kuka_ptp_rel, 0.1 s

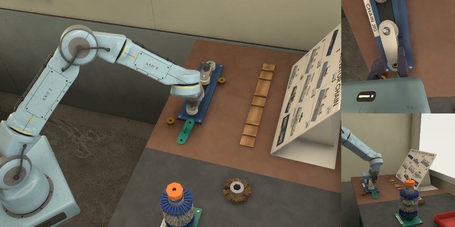R joints -15 49 -37 89 -92 -60 -82, 697 -18 57, 37 31 -87, 65 -76 1, 29. Torso joints 493. Base. Camera 245 -832 1056, 26 61 -75, 87 -49 -10

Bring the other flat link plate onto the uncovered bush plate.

PTP_REL {A1 0.07, A2 0.20, A3 0.13, A4 0.08, A5 0.20, A6 0.19, A7 -0.35}
GRIP(0.0)
